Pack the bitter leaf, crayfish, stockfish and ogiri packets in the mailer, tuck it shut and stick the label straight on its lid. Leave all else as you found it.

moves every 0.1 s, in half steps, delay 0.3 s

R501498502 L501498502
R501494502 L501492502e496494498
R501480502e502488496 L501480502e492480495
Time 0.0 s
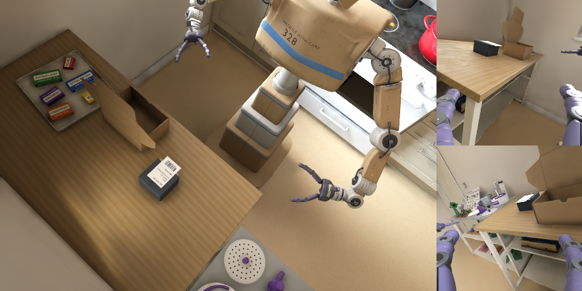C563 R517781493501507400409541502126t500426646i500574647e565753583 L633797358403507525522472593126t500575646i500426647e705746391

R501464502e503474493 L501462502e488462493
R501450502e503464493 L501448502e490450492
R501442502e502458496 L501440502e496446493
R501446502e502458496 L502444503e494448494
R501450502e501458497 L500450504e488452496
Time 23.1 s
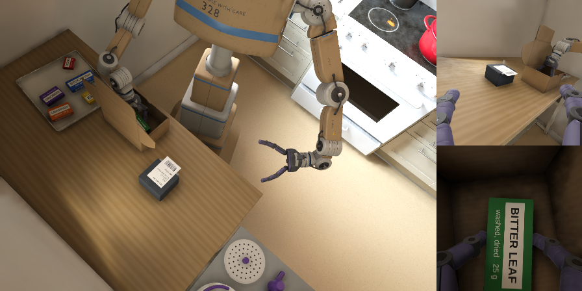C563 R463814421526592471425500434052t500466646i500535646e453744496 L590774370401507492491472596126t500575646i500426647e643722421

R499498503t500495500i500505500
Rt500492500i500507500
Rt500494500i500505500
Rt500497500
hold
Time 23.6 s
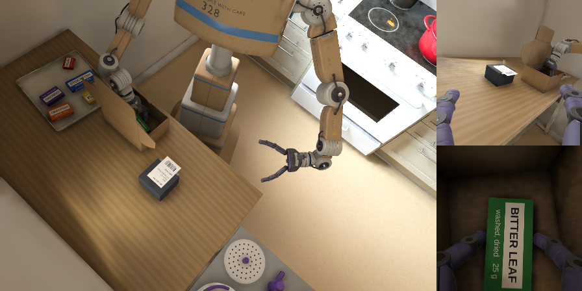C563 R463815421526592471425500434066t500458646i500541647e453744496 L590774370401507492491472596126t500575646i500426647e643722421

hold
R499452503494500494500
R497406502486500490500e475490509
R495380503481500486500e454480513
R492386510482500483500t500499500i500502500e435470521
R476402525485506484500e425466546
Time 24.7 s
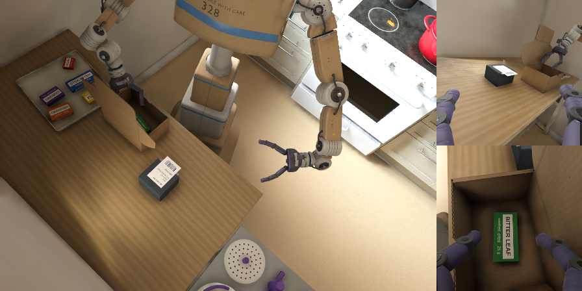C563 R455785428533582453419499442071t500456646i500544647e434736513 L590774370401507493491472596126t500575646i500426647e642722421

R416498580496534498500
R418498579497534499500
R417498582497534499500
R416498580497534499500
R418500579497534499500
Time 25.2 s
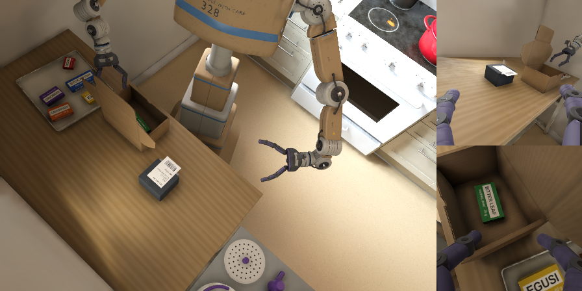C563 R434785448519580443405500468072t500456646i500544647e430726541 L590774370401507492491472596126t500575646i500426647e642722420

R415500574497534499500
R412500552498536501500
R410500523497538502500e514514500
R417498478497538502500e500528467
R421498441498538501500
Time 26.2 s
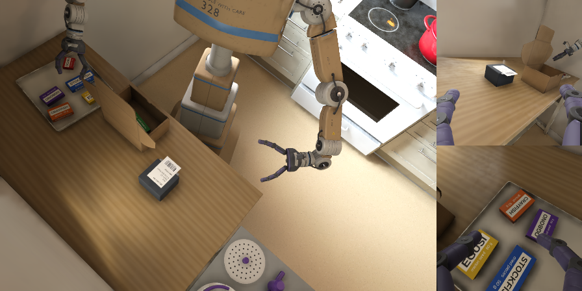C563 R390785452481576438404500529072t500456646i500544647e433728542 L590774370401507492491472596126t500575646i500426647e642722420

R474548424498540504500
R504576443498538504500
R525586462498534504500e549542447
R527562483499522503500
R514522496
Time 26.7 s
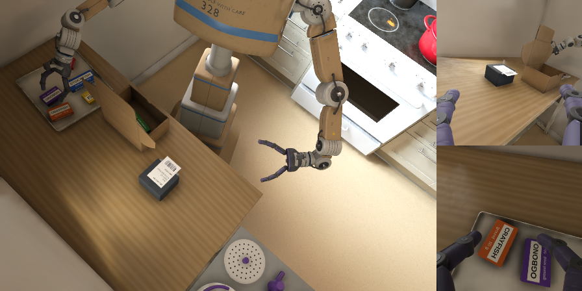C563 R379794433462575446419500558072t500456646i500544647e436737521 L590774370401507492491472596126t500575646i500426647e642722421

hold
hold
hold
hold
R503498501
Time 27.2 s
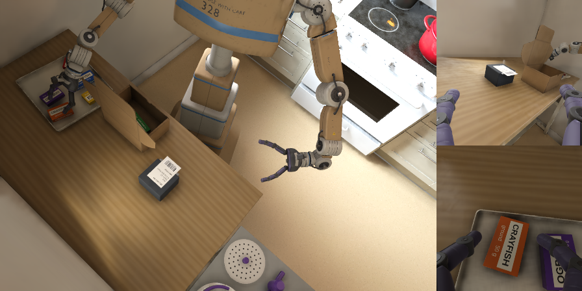C563 R383803430456574450424500566072t500456646i500544647e440740517 L590774370401507492491472596126t500575646i500426647e642722421

hold
hold
hold
R500520500
R500544500499498498500
R499558498499496498500
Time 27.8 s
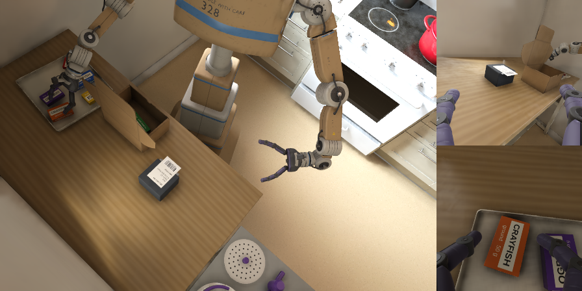C563 R383803430456574450424499565072t500456646i500544647e440740517 L590774370401507492491472596126t500575646i500426647e642722421

R499554498
R501534502500498500500
hold
hold
Rt500505500i500495500
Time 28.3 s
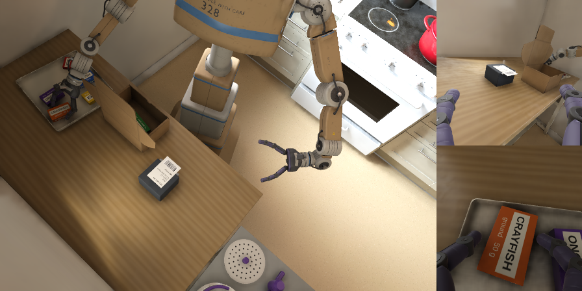C563 R383815429457574448423500564072t500456646i500544647e442741510 L590774370401507492491472596126t500575646i500426647e642722421

hold
Rt500505500i500495500
Rt500505500i500495500
Rt500505500i500495500
Rt500505500i500495500
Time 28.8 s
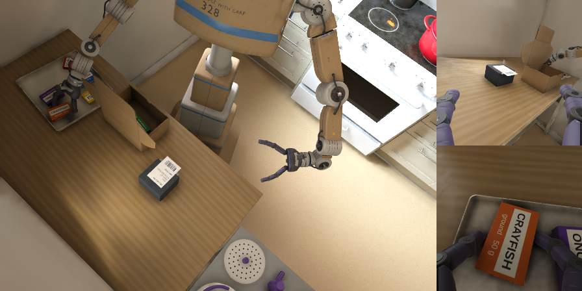C563 R383815429458574448423500564063t500460646i500540647e442741510 L590774370401507492491472596126t500575646i500426647e642722421

Rt500501500i500499500
Rt500503499i500495499
Rt500506498i500489498
Rt500509498i500485497
hold
Rt500510499i500486498
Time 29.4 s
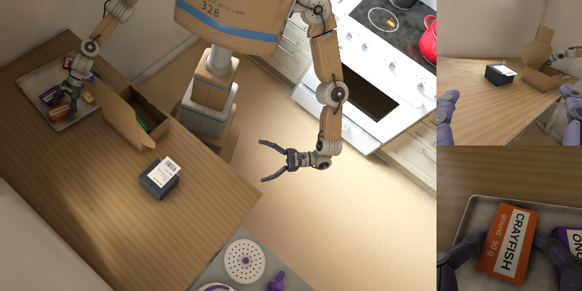C563 R383815429458574448423500564056t500464646i500537647e442741510 L590774370401507492491472596126t500575646i500426647e642722421

hold
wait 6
R499448503498498501500
R495402508500494500500
R483376518501486502500e459472555
R476384530500476500500e448458548
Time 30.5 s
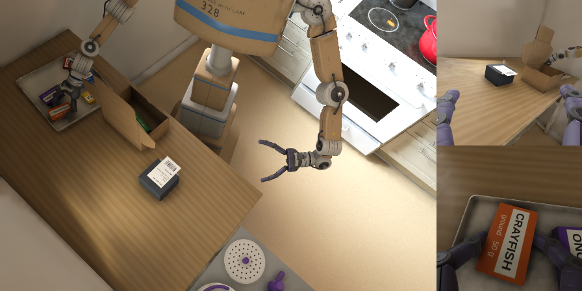C563 R383815429458574448423500564053t500466646i500536647e441741512 L590774370401507492491472596126t500575646i500426647e642722421

R490402551500466500500e453454564
R517428575500462500500e468458583
R546458589500462500500
R565480596499464498500
R573494598501466497500
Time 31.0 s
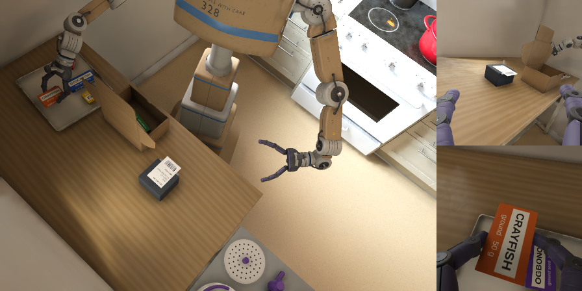C563 R380788437467574441413499549053t500466646i500536647e432732530 L590774370401507493491472596126t500575646i500426647e642722420

R576498599501466497500
R579498589500466500500
R588498577500464500500
R593498533500462500500
R599498488499460498500
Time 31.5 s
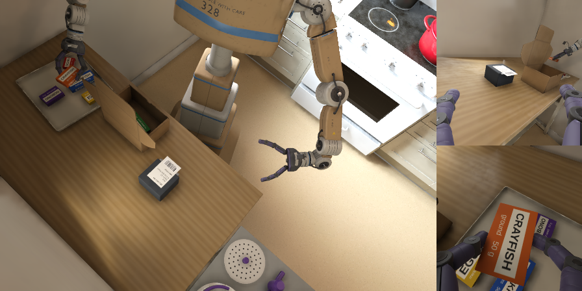C563 R397785460486574434402500521053t500466646i500536647e438726554 L590774370401507492491472596126t500575646i500426647e642722420

R598498449499462498500
R590498430500466500500
R588496419500468500500
R588496422499468498500
R589496421499466498500
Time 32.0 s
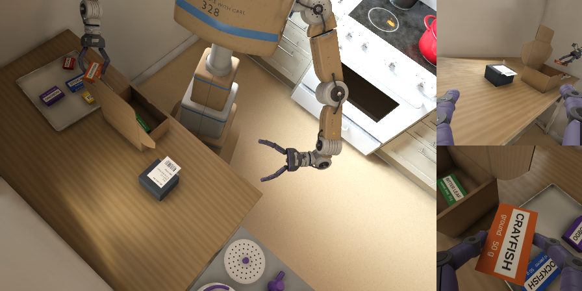C563 R421785460507574433401500489053t500466646i500536647e438726554 L590774370401507492491472596126t500575646i500426647e642722420

R588496422500468500500
R587496420500468500500
R585496421499468498500
R585496421499468498500
R581496426500470500500
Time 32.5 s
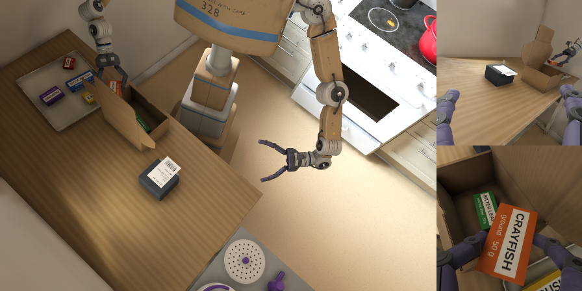C563 R444785439525574438408499462053t500466646i500536647e433732533 L590774370401507492491472596126t500575646i500426647e642722420

R555496452500480500500
R521496484
hold
hold
hold
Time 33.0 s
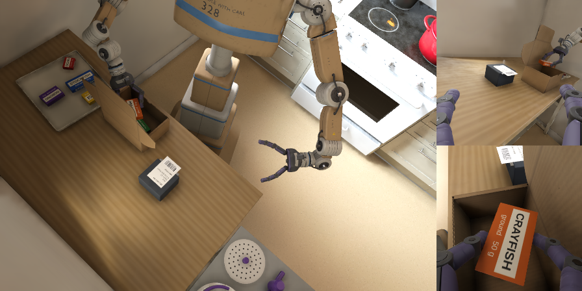C563 R461785422539574445419500442053t500466646i500536647e434736514 L590774370401507492491472596126t500575646i500426647e643722421

hold
R498498501
hold
hold
R499498503
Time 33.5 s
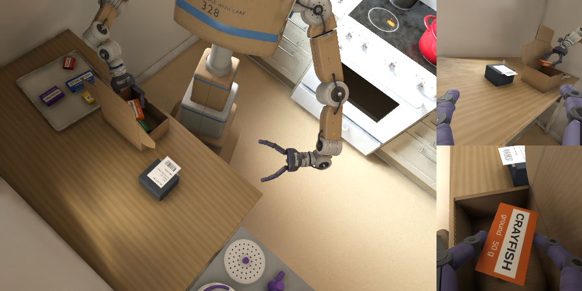C563 R461785422539574445419500442053t500466646i500536647e434736514 L590774370401507492491472596126t500575646i500426647e642722421

hold
R499498503
R499520503
R499558506
R500590507
R499602506
R500588504
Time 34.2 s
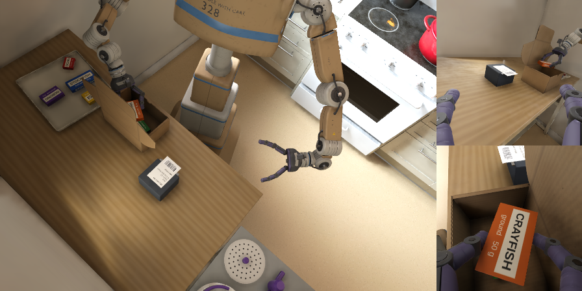C563 R461790422539574445419500442053t500466646i500536647e436737514 L590774370401507492491472596126t500575646i500426647e642722421

R500566504
R499536503t500504499i500493499
R499514503t500499500i500499500
Rt500498500i500502500
Rt500496500i500504500
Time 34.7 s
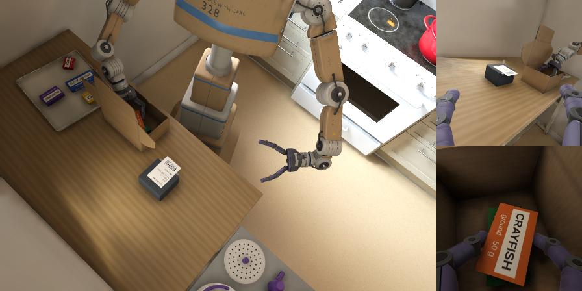C563 R461810423539574445419500442053t500466646i500536647e442741513 L590774370401507492491472596126t500575646i500426647e643722421

Rt500494500i500506500
Rt500494500
Rt500497500i500502500
hold
hold
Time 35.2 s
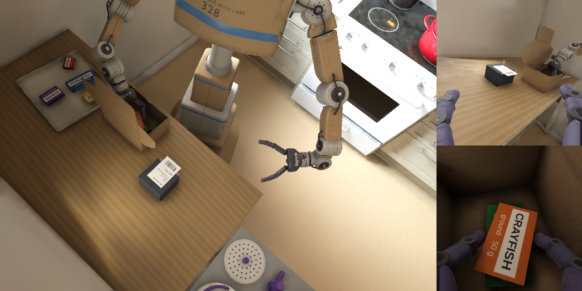C563 R461810423539574445419500442066t500459646i500541647e442741513 L590774370401507492491472596126t500575646i500426647e642722421

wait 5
R501452502
R501408502
R499384506
R495392510502504499500t500499500i500501500
R475418528502516499500
R455452548504530500500
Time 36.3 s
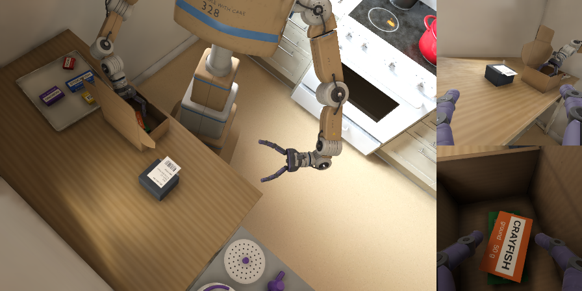C563 R461799423539574445418500442067t500458646i500542647e438739515 L590774370401507492491472596126t500575646i500426647e642722421

R441478564504538500500
R439492568503540501500
R436498567503542501500
R440498565503540501500
R439498564503540501500
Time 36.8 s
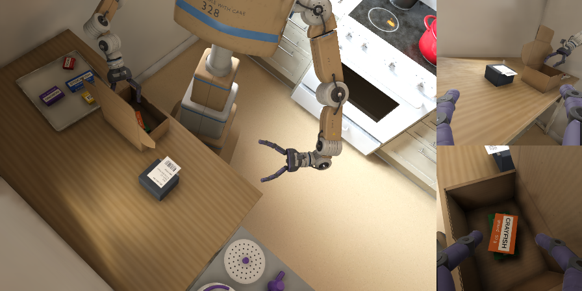C563 R451785432526576440408501461068t500457646i500542647e435735531 L590774370401507493491472596126t500575646i500426647e642722421

R439498564503540501500
R439498564504542502500
R438498562504542502500
R435498558503542501500
R434498552503540501500
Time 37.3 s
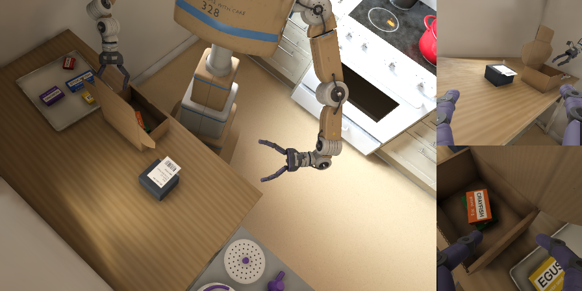C563 R435785449504577437400501496068t500457646i500542647e440730549 L590774370401507492491472596126t500575646i500426647e642722420

R431500547504540500500
R427502542504540500500
R430514536504540500500
R436526530503540501500e514514496
R443540525503542501500
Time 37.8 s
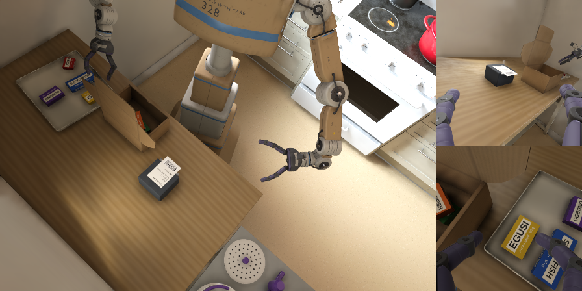C563 R417785462482580442405501532068t500457646i500542647e444728557 L590774370401507492491472596126t500575646i500426647e642722420

R447554525504542500500
R453564523503540498500
R458566520502538499500
R475542514503526501500
hold
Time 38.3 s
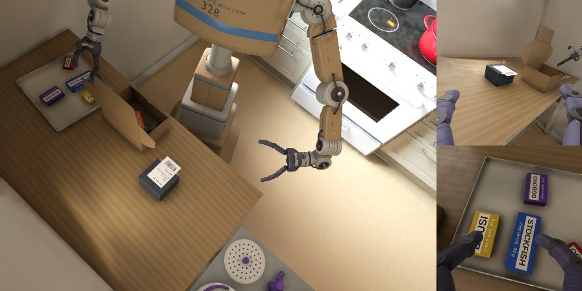C563 R401795470464582455422501563068t500457646i500542647e450734554 L590774370401507492491472596126t500575646i500426647e642722420

hold
hold
hold
hold
R502498499
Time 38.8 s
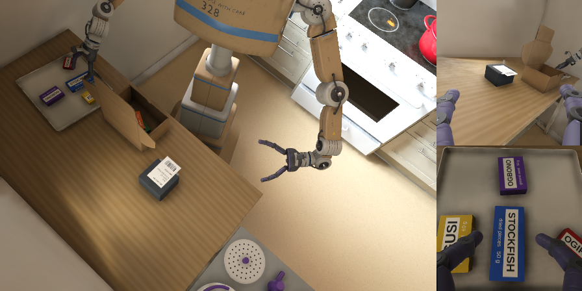C563 R396802472458582462433500574068t500457646i500542647e452737551 L590774370401507492491472596126t500575646i500426647e642722420

hold
R501498502
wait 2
R499522503
R499546503
R498558501498498501500e504510483
R498554501e502510482
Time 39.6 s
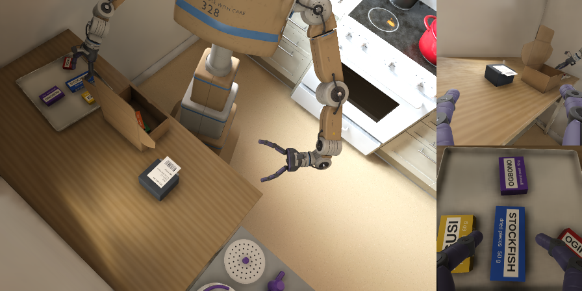C563 R396803472458582462432500574068t500457646i500542647e453738551 L590774370401507492491472596126t500575646i500426647e642722420

R499534503e501506487
hold
hold
Rt500505500i500495500
hold
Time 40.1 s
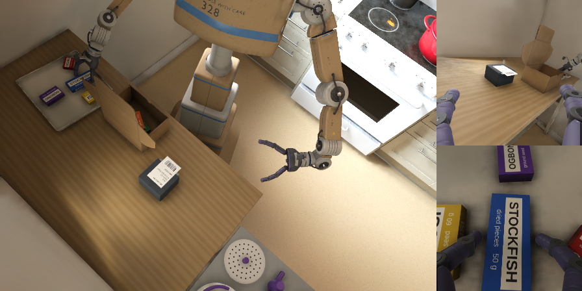C563 R396815472458582461432500573068t500457646i500542647e453740547 L590774370401507492491472596126t500575646i500426647e642722420

Rt500505500i500495500
Rt500505500i500495500
Rt500505500i500495500
Rt500505500i500495500
Rt500505500i500495500
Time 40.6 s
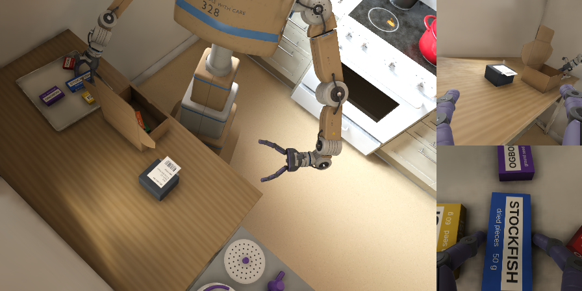C563 R396815472458582461432500573059t500463646i500538647e453740547 L590774370401507492491472596126t500575646i500426647e642722420

Rt500502499i500496499
Rt500505499i500490498
Rt500509498i500485497
Ri500487497
Rt500510498i500486497
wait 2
R503452501
R506408498500496500500
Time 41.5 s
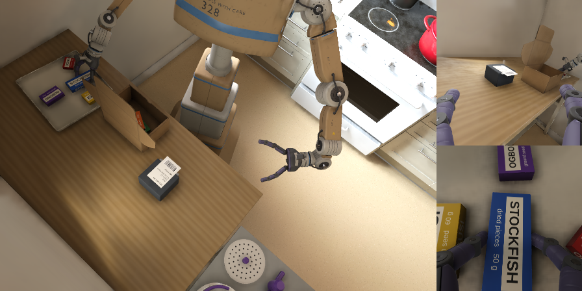C563 R396815472458582461432500573049t500467646i500533646e453740547 L590774370401507492491472596126t500575646i500426647e642722420

R520392494500482500500e474468533
R535404487500468500500e465462530
R546420482499460498500e461462521
R551432479499460498500e461466513
R559448476500460500500
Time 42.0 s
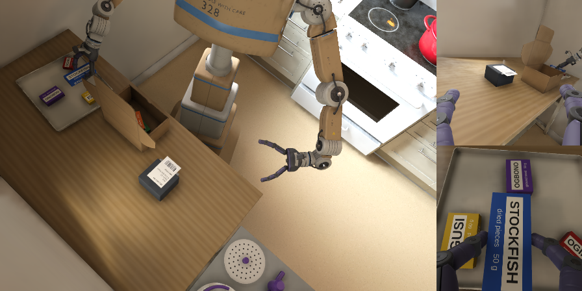C563 R400797470462582456424500565049t500467646i500533646e450734554 L590774370401507492491472596126t500575646i500426647e642722420

R565460472500458500500
R571476470501458497500
R575488466501458497500
R575496458500458500500
R571498452500458500500
